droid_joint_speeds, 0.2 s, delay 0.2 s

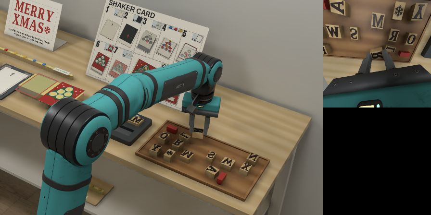R joints -1 13 94 0 73 -23, 780 15 870, 0 0 -100, -41 91 0, 33. Camera -375 -634 1923, 66 46 -59, 59 -81 4

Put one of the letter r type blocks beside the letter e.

[-0.40, -0.03, 0.04, -0.03, -0.06, -0.89, 0.79]
